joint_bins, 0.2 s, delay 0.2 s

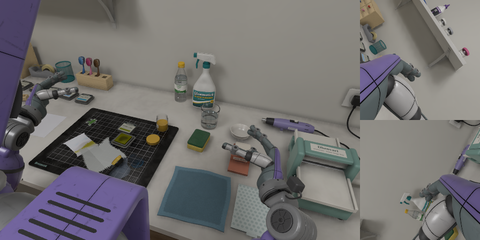R joints 25 27 39 119 -89 56 -121, 479 -331 261, 47 87 14, 88 -45 -15, 96, tips 15 -12 123, 24 105 124, 6 106 125, -10 40 71. L joints 30 14 3 142 -4 -48 112, 519 215 293, 83 -53 15, -54 -84 1, 96, tips 15 12 123, 24 -105 124, 6 -106 125, -10 -40 66. Torso joints 385. Camera 5 -328 654, 76 25 -60, 33 -94 2

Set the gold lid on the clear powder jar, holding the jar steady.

130 129 124 126 125 127 126 223 128 137 129 128 118 128 128 118 128 128 128 128 134 126 121 127 123 118 123 223 128 119 129 128 138 128 128 138 128 128 128 128 128
